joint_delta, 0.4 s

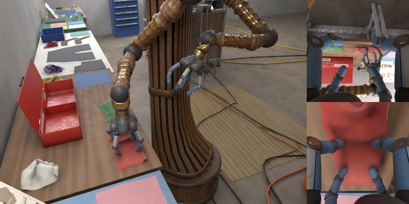R joints 3 -47 67 111 43 -88 -64, -74 -643 871, 0 0 -100, 100 3 0, 95, tips 0 -57 179, 57 0 179, 0 57 179, -57 0 179. L joints -8 53 -105 125 48 -66 -39, 57 -294 1049, -36 -45 -82, 91 1 -41, 100, tips 0 60 179, 60 0 179, 0 -59 179, -60 0 179. Torso joints 532. Base. Camera 443 -1317 1599, -41 76 -51, 89 45 -3

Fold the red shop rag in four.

R500502498494498505498501t500500500i499500500m500500500r501500500 L499500501499501500500501t500500500i500500500m500500500r500500500 B500500500
